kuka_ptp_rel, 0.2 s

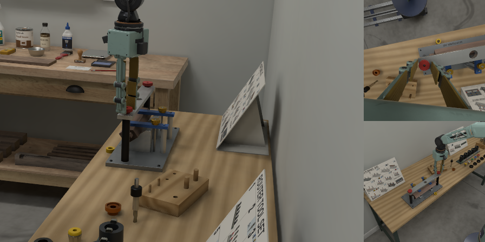R joints 19 23 100 0 57 -157, 707 -235 1062, 0 0 -100, 67 74 0, 49. Torso joints 13. Camera 386 -1909 1558, 28 91 -30, 96 -27 6

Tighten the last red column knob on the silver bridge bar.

PTP_REL {A1 0.00, A2 0.00, A3 0.01, A4 0.00, A5 -0.01, A6 -9.14}
GRIP(9.0)
